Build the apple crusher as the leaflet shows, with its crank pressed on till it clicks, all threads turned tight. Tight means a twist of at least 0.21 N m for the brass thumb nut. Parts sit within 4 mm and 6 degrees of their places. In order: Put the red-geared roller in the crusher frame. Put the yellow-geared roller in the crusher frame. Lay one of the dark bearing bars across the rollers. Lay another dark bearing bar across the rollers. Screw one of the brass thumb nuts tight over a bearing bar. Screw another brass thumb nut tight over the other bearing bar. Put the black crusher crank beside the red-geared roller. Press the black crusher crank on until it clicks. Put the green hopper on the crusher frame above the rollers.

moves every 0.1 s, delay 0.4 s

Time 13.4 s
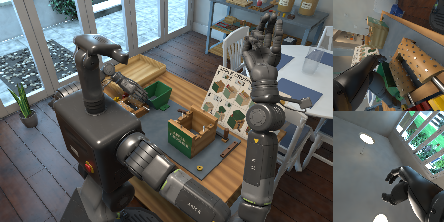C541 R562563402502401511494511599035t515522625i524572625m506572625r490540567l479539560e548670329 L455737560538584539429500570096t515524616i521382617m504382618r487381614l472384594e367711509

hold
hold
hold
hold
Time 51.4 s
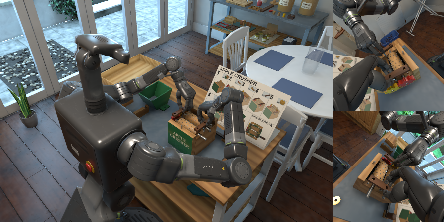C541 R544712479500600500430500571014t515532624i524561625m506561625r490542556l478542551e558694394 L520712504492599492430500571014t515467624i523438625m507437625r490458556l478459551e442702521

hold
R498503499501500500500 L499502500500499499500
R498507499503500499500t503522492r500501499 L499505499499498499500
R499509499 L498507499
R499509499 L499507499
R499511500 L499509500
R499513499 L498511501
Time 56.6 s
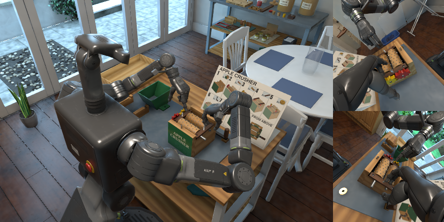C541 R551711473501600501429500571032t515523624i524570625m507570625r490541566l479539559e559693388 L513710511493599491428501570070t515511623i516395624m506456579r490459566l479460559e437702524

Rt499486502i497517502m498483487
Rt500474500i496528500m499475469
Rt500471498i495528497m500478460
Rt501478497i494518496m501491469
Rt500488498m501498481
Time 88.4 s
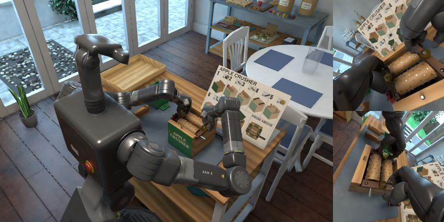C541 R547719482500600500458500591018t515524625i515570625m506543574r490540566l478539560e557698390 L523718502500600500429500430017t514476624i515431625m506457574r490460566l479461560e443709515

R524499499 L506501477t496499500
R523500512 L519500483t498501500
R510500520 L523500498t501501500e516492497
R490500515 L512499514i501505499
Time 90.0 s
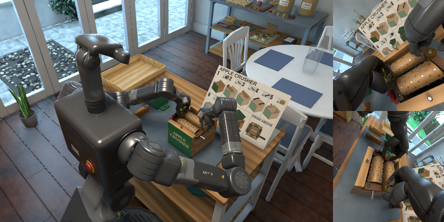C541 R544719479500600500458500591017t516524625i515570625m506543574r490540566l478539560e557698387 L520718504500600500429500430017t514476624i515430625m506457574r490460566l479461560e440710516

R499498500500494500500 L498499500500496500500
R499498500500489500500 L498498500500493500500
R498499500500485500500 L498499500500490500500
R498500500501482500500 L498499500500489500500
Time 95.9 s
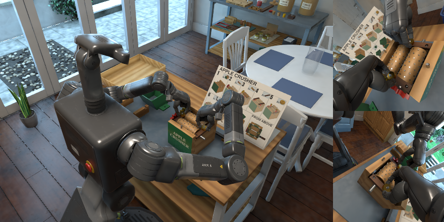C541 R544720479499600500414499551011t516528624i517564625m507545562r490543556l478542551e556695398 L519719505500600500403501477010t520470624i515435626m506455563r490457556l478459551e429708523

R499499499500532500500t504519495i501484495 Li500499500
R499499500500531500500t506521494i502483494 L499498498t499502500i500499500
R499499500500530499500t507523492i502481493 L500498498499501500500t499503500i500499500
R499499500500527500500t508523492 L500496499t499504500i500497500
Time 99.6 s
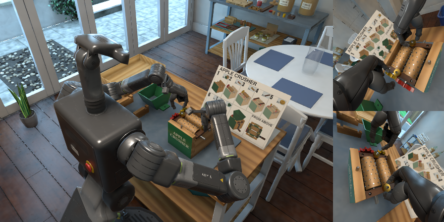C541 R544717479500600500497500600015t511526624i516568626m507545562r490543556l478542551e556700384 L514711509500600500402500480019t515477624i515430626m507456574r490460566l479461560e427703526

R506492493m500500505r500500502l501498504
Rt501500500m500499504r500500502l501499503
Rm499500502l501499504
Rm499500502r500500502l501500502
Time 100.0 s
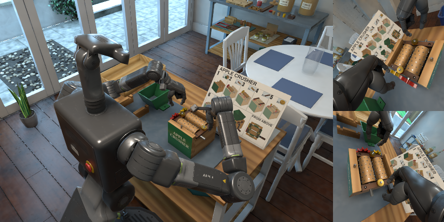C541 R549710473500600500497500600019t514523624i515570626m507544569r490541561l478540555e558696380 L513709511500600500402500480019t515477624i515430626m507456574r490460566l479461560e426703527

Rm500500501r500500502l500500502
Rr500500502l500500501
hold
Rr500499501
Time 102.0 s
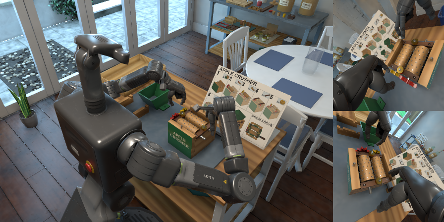C541 R550709473500600500497500600096t515488623i523606624m507607625r490540566l478539560e558696380 L513709511500600500402500480019t515477624i515429626m506456574r490460566l479461560e426703527

Li506486497m502454517
Li504494498m502473502
Lm501490500
hold
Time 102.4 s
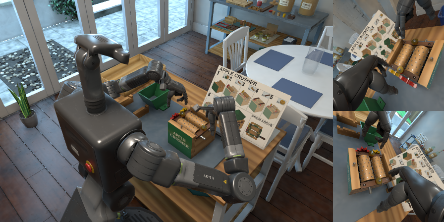C541 R550709473500600500497500600096t515488623i523606624m507607625r490540566l478539560e558696380 L513709511500600500402500480080t515506625i520400626m504422623r490460566l479461560e426703527

hold
hold
hold
hold
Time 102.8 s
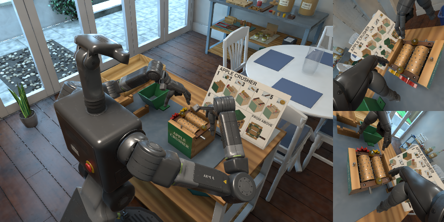C541 R550709473500600500497500600096t515488623i523606624m507607625r490540566l478539560e558696380 L513709511500600500402500480096t515512623i524394624m506394626r490460566l479461560e426703527

R502499506499501501500t500503501i500492501m500495500 L499498499500503498500t500490502i500508502m500504500
R506498515497503503500t500508501i500486501m500490500 L498498499500506496500t500484502i500514502m500509500
R511498529494504504500t499511501i500485501m500487500 L496497499499510493500t500483501i500515501m500511500
R515498539493505506500t499512500i500487500m500487500 L494497499498513490500t499488500i500510500m500511500
R518498546492506507500t500511500i500488500m500487500 L493497499498515488500t499495500i500508500m500511500
R519499549491507507500t500511500i500488500m500488500 L494497499498516488500t500496500i500503500m500510500
R520501550491507507500t500513500i500488500m500488500 L494497498498517488500t500498500i500503500m500505500
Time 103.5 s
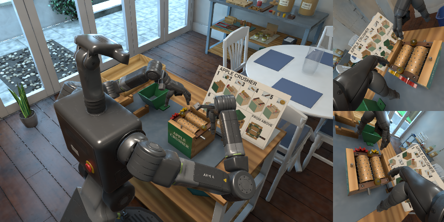C541 R552709477497600498500502600088t516494624i523595625m507599625r490540566l478539560e559695387 L513709510504600500401504485083t516501625i524405626m506400626r490460566l479461560e422704527

R519508547491507506500t500511500i500490500m500488500 L494497499497517488500i500498500m500500499
R514523534494506504500t500510500i500495500m500489500 L494497498497517487500t500493500i500502500m500502500r500500499l500500499
R506538519496504502500t500509500i500497500m500495500 L495497498498516487500t500499500i500501500r499500500l501500500
R502547506t500503500m500497500 L495497497498516488500t500496500i500501500m500503500r500500499
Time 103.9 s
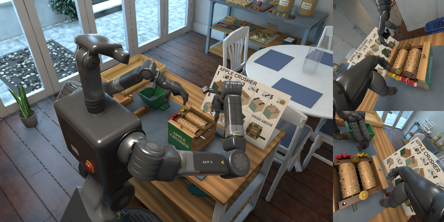C541 R559709495486598486507515599058t515508625i523579625m507583625r490540566l478539560e556687410 L511708510519598494402519506063t515492624i524414626m506413626r490460566l479461560e412706527

R499546499t500503500 L496497497498517488500t500503500i500501500m500501500r500500501
R499542496t500504499i500497499m500497499 L496498498498516489500
R499537497t500502500i501500500m500499500 L496498498498515489500
R499529498 L497498498498512491500
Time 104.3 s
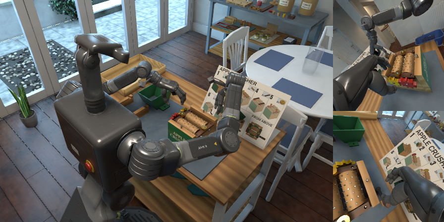C541 R563720507479595478512524596036t515521625i523572625m507572625r490540566l478539560e550686422 L509707509533593485411536527058t515488624i524415626m506415625r490460566l479461559e405709525

R499520498m500501501 L498498499499508494500
R499510499
L499499499500501499500
hold
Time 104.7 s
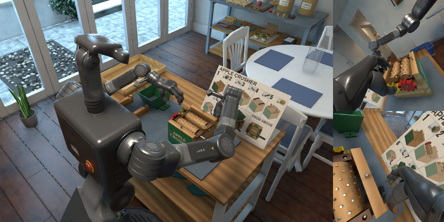C541 R563737507479595479513524596032t515523624i524570625m507570625r490540566l478539560e548693420 L508706508543587474425550544059t515490624i524416626m506416625r490460566l479461560e403712523

L500499499
hold
hold
hold
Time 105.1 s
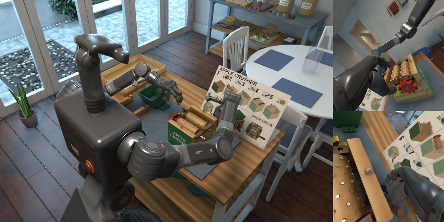C541 R563741507479596479513524596033t515523625i524571625m507571626r490540566l478539560e547695420 L508706508545585471430553547059t515490624i524416626m506416625r490460566l479461560e404712523

hold
hold
R500498498 L500499497
hold
hold
R500499499
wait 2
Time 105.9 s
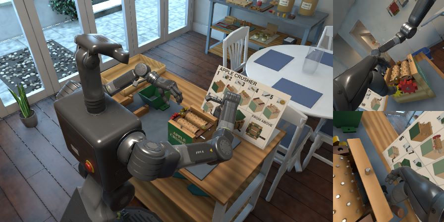C541 R563741506480596479513524596033t515523625i524571625m507571626r490540566l478539560e547695420 L508706508545585471429553547059t515490624i524416626m506416625r490460566l479461560e404712523

R500506499
R500514499500501501500
R499521499
R500520499500501500500
R500518499
R500514498
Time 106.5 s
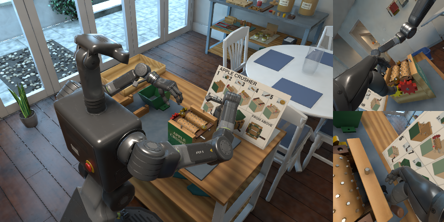C541 R563742506479596479513524596033t515523625i524571625m507571626r490540566l478539560e546696420 L508706508545585471429553547059t515490624i524416626m506416625r490460566l479461560e404712523

R499508498
hold
hold
hold
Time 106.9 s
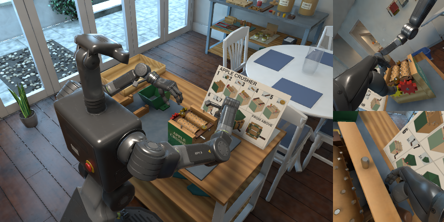C541 R563751507478595479514524596033t515523625i524571625m507571626r490540566l478539560e545698420 L508706508545585471429553547059t515490624i524416626m506416625r490460566l479461560e404712523

hold
Rt500506500i500495500m500494500
hold
Rt500506500i500495500m500494500
Rt500505500i500495500m500494500
Rt500505500i500495500m500494500
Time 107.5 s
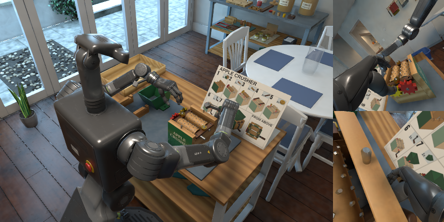C541 R563752506479595479514524596033t515523625i524571625m507571626r490540566l478539560e544698420 L508706508545585471429553547059t515490624i524416626m506416625r490460566l479461560e404712523

Rt500500499i500495500m500499499
R500499499t500500499i499494500
Rt500508498i499498499m500495498
Rt501519495i498494498m499490497r500500498l501501498
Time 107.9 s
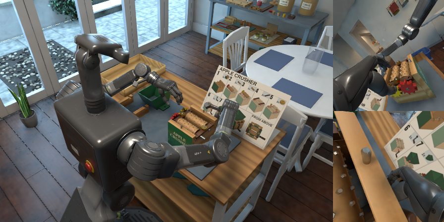C541 R563752506479595479514524596020t515529625i524564625m507564626r490540566l478539560e544698420 L508706508545585471429553547059t515490624i524416626m506416625r490460566l479461560e404712523

Rt502523493i499493497m499489496r500500497
Rt502521494i499492497l501500497
Rr500500497l501500497
Rr500500497
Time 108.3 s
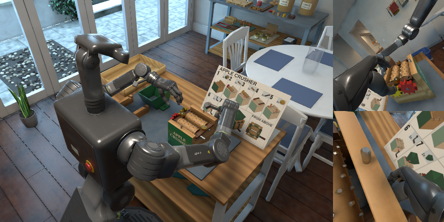C541 R563752506479595479514524596018t515528625i524561626m507562625r490540566l478539560e544698420 L508706508545585471429553547059t515490624i524416626m506416625r490460566l479461560e404712523

Rr500500497l500500498
Rm500489496r500500497l500500498
R500498499
R500491499t501521493i498491497m500488495r500501497l500501498
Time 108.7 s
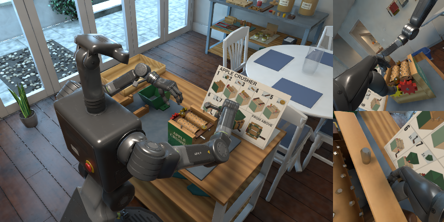C541 R563752506479595479514524596016t515530624i524561625m506562626r490540562l479539556e544698420 L508706508545585471429553547059t515490624i524416626m506416625r490460566l479461560e404712523

R500482500l500501498
R503469503t501521493m499487494e507485503
R506460506501500501500r500501499l500501499e508478506
R509452504504501503500t503524492i499490497m498486494l500501499
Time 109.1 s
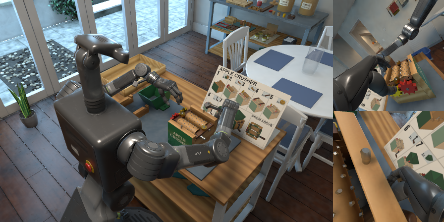C541 R563752506479595479514524596016t516530624i524562625m507562626r490540559l479540554e545698420 L508706508545585471429553547059t515490624i524416626m506416625r490460566l479461560e404712523

R509450501508501505500t503526491i498488496m498484493r500501499
R506452494512501508500r500501499
R502458487514501510500
R500462482515502511500r499501499
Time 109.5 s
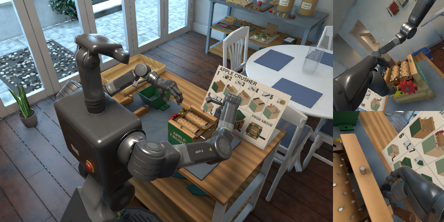C541 R565740508478595480514523596016t514531624i524561625m507563626r490541557l478541552e548692421 L508706508545585471429553547059t515490624i524416626m506416625r490460566l479461560e404712523

R498464480516502512500
R497470478516502512500
R496477474515502511500
R496483470515502511500
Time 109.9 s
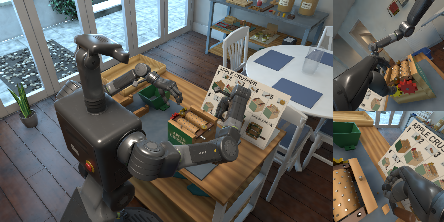C541 R566721506467594497514508599015t514531624i524561625m505562626r490542556l478541551e553693412 L508706508545585471429553547059t515490624i524416626m506416625r490460566l479461560e404712523

R495489465516501511500
R494495461516501512500
R492498458516501512500
R492500457516502512500
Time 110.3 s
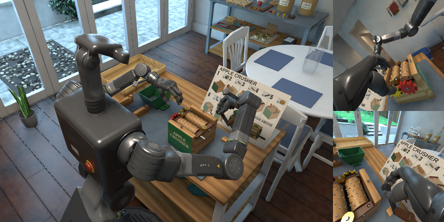C541 R565710498453586519517488598015t514531624i524561625m505561626r490543556l478542551e554701397 L508706508545585471429553547059t515490624i524416626m506416625r490460566l479461560e404712523

R492502457516502511500
R492505459515501511500
R492508462515501511500
R493514467516501511500
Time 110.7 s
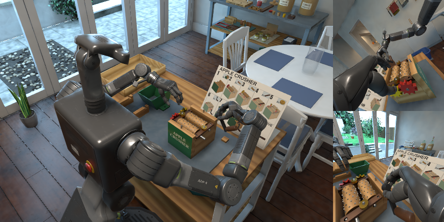C541 R561708483441571538523469592015t514531624i524561625m505561626r489543556l478542551e547713379 L508706508545585471429553547059t515490624i524416626m506416625r490460566l479461560e404712523

R494521471516501512500i498489496m501485492r500501500
R495529476516501512500
R495534480515501511500
R493535487514501510500
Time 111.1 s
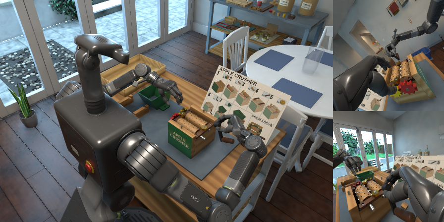C541 R558710467433552554531454583015t514531624i524561625m505561626r489543556l478542551e535723365 L508706508545585471429553547059t515490624i524416626m506416625r490460566l479461560e404712523

R490530493512501508500
R488518502508501505500
R487507508e490504504
R491499508
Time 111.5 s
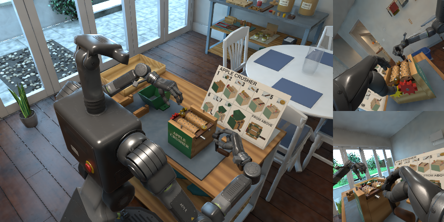C541 R556721458428527564541442570015t514530625i523561625m506561626r490543556l478542551e520732365 L508706508545585471429553547059t515490624i524416626m506416625r490460566l479461560e404712523

hold
hold
hold
hold
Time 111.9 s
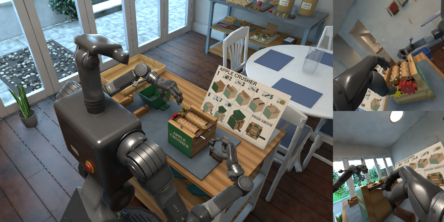C541 R552727460428516567545438564015t514530625i523561625m506561626r490543556l478542551e515735368 L508706508545585471429553547059t515490624i524416626m506416625r490460566l479461560e404712523

hold
hold
R500499501
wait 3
R499500500499500501500
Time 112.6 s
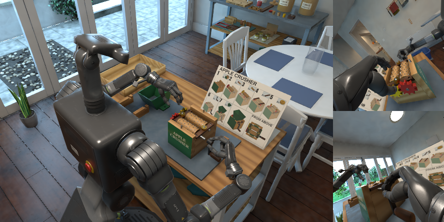C541 R551727460428517567545438564015t514530625i523561625m506561626r490543556l478542551e515735368 L508706508545585471429553547059t515490624i524416626m506416625r490460566l479461560e404712523

R497501502498500501500m499484491
R496502503496501501500
R496501504496501501500
R496501504497500501500
R496500504498500501500
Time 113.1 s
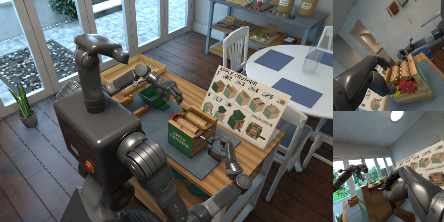C541 R551727460428517567546439565015t514530625i523561625m506561626r490543556l478542551e515735368 L508706508545585471429553547059t515490624i524416626m506416625r490460566l479461560e404712523

R495500505
R495500505499501501500
R495500504498500501500
R496500504i499490497
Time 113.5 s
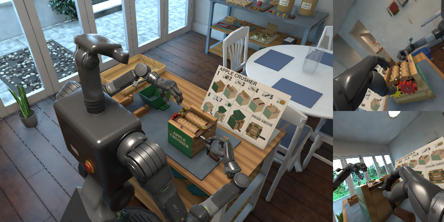C541 R550728462428519566547443567015t514530625i523561625m507561625r490543556l478542551e515735367 L508706508545585471429553547059t515490624i524416626m506416625r490460566l479461560e404712523

R496499504
R496499504
R495499504
R495499504
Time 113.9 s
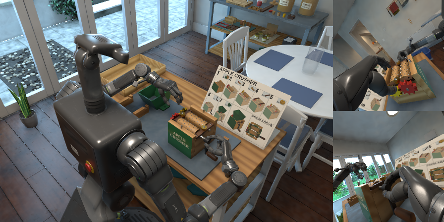C541 R548729464428519566548445568015t514530625i523561625m507561625r490543556l478542551e514735367 L508706508545585471429553547059t515490624i524416626m506416625r490460566l479461560e404712523

R496499504
hold
R498499501
hold
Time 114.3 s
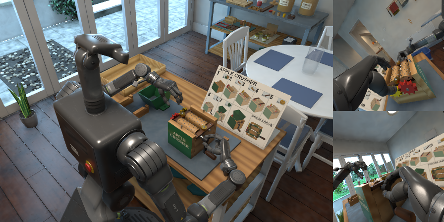C541 R546729466428519566548445569015t514530625i525560625m507562625r490543556l478542551e513736368 L508706508545585471429553547059t515490624i524416626m506416625r490460566l479461560e404712523

hold
Rt502513497i499495499m499491496 L499505500499500499500
Rt500501500i500499500m500499500 L499511499498500497500
Rt500499500i500501500m500501500 L498520498496500494500
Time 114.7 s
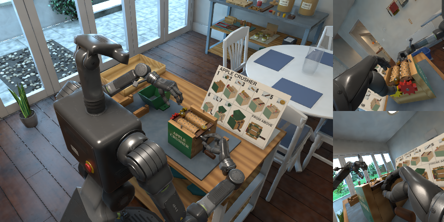C541 R546729466427519566548445569015t514530625i525560625m507561625r490543556l478542551e513736368 L508706508545585471429553547059t515490624i524416626m506416625r490460566l479461560e404712523

Rt500499500i500502500m500502500 L499525496495500491500
Rt500499500i500503500m500502500 L502526493494500491500
R499499500t500498500i500503500m500503500 L505522491495500493500
Rt501493499i500508500m500508499r500498503l500499501 L508512490
Ri499508500r500497504l501498505 L508504491499500499500
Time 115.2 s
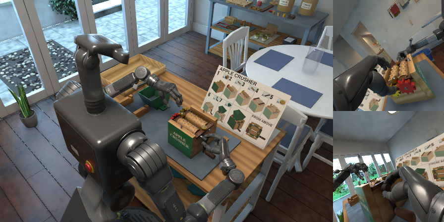C541 R546729466427519566548445569019t514528625i525561625m507563626r490543556l478542551e513736368 L508711507549581468432559545059t515490624i524416626m506416625r490460566l479461560e401718517

Rt501496500r500498507l500499504 L506500494
Rt500499500m500502500l500499503
Ri500501500r500499503l500500502
Rr500500502 L499499500
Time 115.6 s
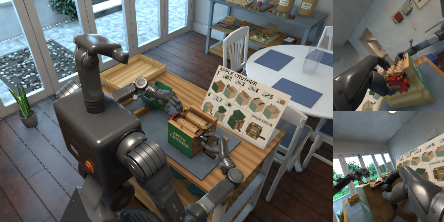C541 R545728467427519566548445569029t514524625i525567625m507569625r490542557l478541552e513736368 L511719504556575463438566541059t515490624i524416626m506416625r490460566l479461560e402723512

Rr500500502l501500502
Rr500500502
Rr500500502l501500502
hold
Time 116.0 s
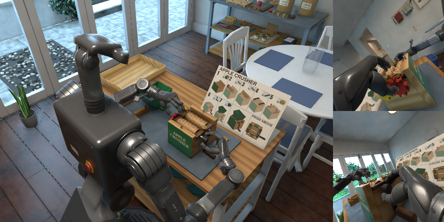C541 R546728467428519566548445569035t515522624i524572625m507572625r490540564l478540557e513736368 L512719502555575463438567541059t515490624i524416626m506416625r490460566l479461560e402723511

hold
Rl500500501
hold
L500499501
hold
hold
L500500500
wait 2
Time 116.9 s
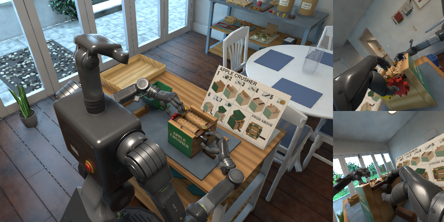C541 R546728467428519566548445569035t515522624i524572625m507572625r490540566l479539559e513736368 L512719503555575463438566541059t515490624i524416626m506416625r490460566l479461560e402723511

R504499496
R508499492
R509499491 L500499499
R507499492
R506499494
R506498498
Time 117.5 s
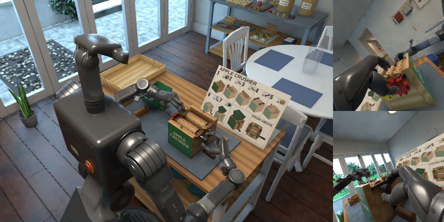C541 R547728465428519566548445568035t515522624i524572625m507572625r490540566l479539559e513735368 L512719503555575463438567541059t515490624i524416626m506416625r490460566l479461560e402723511

R506495503 L500499499
R507492507
R507492509
R505493509 L500499500
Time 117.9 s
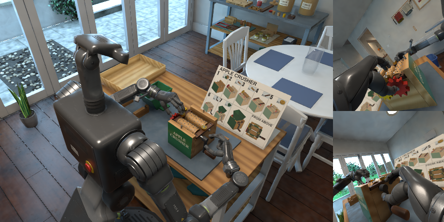C541 R550728463428519566548445568035t515522624i524572625m507572625r490540566l479539559e515735367 L512719503555575463438566541059t515490624i524416626m506416625r490460566l479461560e402723511

R500495508
R496497508 L500499499
R494498507 L503499496
R493499507 L506499493
